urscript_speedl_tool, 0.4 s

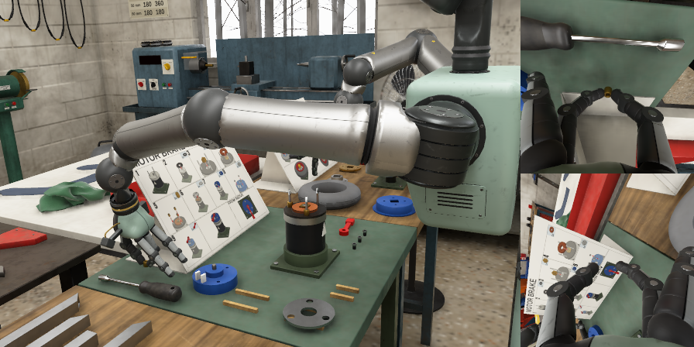R 66 342 1383, -67 62 40, 73 66 19, 25, tips 0 -22 145, 23 101 131, 0 20 147, -23 100 132. L -293 505 1046, 12 97 23, -88 0 48, 8, tips 0 14 144, 23 -92 138, 0 -11 146, -23 -96 135. Base. Camera 543, -1 28 96, 100 5 0

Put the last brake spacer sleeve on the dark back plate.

speedl(in_tool([-0.001, -0.001, -0.001, 0.00, 0.00, 0.00]), a=5) # right
rq_move(205) # right
set_thumb([0.000, 0.000, 0.000]) # right
set_index([0.000, 0.000, 0.000]) # right
set_middle([0.000, 0.000, 0.000]) # right
set_ring([0.000, 0.000, 0.000]) # right
speedl(in_tool([-0.009, -0.146, -0.139, 0.06, 0.01, 0.20]), a=5) # left
rq_move(255) # left
set_thumb([0.000, 0.003, 0.002]) # left
set_index([0.000, -0.006, -0.007]) # left
set_middle([0.000, -0.004, 0.001]) # left
set_ring([0.000, 0.006, 0.003]) # left
set_base([0.000, 0.000, 0.000])
